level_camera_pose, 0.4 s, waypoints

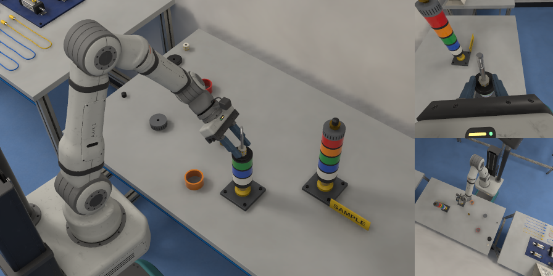R 23 1224 1023, 60 71 -38, -53 -1 -85, 38. Base. Camera 2194, -4 75 66, 100 6 0
R506806506560571462447499415038 B500500500

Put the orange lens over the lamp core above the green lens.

R501805509560571462447499415038
